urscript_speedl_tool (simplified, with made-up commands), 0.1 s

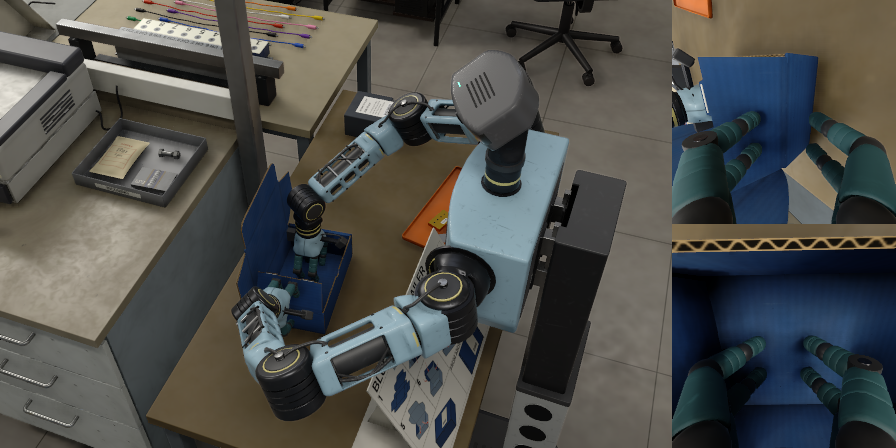R -114 1474 1258, 0 100 0, -27 0 -96, 36, tips 19 -25 131, 19 27 131, -19 25 131, -19 -27 131. L -164 1382 1069, 17 77 62, -20 64 -74, 47, tips 19 32 131, 19 -31 132, -19 -32 131, -19 32 131. Base. Camera 1491, -3 72 69, 100 4 0

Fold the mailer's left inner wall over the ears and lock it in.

right: speedl(in_tool([0.000, 0.000, 0.000, 0.00, 0.00, 0.00]), a=5)
right: rq_move(173)
right: set_thumb([0.000, 0.000, 0.000])
right: set_index([0.000, 0.000, 0.000])
right: set_middle([0.000, 0.000, 0.000])
right: set_ring([0.000, 0.000, 0.000])
left: speedl(in_tool([-0.002, -0.027, 0.105, -0.50, -0.01, 0.01]), a=5)
left: rq_move(145)
left: set_thumb([0.000, 0.000, 0.000])
left: set_index([0.000, 0.000, 0.000])
left: set_middle([0.000, 0.000, 0.000])
left: set_ring([0.000, 0.000, 0.000])
set_base([0.000, 0.000, 0.00])
